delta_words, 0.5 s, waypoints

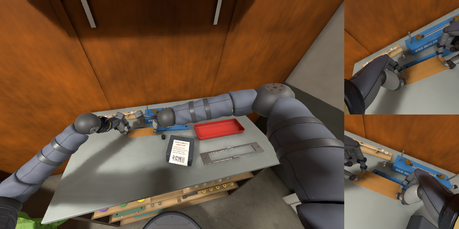R -91 472 391, -28 96 -3, -6 1 100, 4, tips 15 32 125, 16 59 125, 6 45 63, -10 43 56, -22 42 51. L -227 473 378, 30 95 3, 12 -1 -99, 4, tips 16 -33 124, 17 -58 125, 6 -45 62, -10 -43 56, -22 -42 51. Base. Head 0 43. Camera 547, 0 68 73, 100 0 0

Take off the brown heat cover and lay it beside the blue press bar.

R left 22 down 54 near 29 cw 1 close 4t501507498i501493498m500500500r500500500l500500500 L left 22 down 53 near 25 cw 1 close 4t502486495i502513495m500500501r500501500l500500500 B500500500 E501500
